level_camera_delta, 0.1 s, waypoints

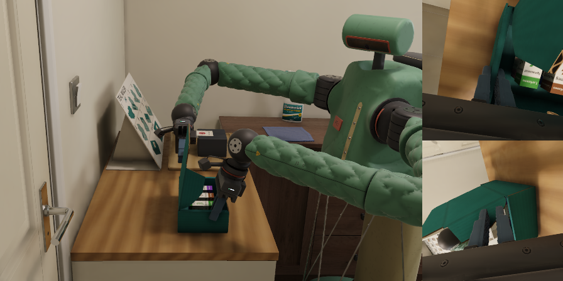R -71 529 1329, 2 38 -93, -1 93 38, 12. L 32 590 1080, -34 94 -2, -6 0 100, 9. Camera 647, 1 33 94, 100 -4 0

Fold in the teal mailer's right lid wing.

R518499491500505500488 L500500500500500501497
